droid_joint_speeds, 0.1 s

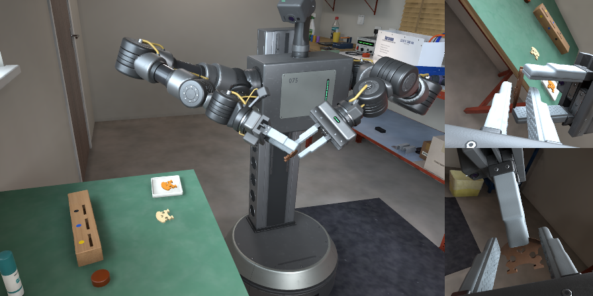R joints -29 115 24 129 -2 -4 -116, 541 -300 184, 68 65 -33, 68 -42 60, 47. L joints 93 -9 -64 63 -60 9 -63, 551 -286 184, -1 -83 -56, -73 -38 57, 19. Torso joints 560. Camera 1206 -671 518, -87 26 -41, 27 96 2

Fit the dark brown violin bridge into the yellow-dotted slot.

[0.00, 0.00, 0.00, 0.00, 0.00, 0.00, 0.00, 0.63, -0.01, -0.05, -0.03, -0.04, 0.04, -0.02, -0.03, 0.83, 0.000]
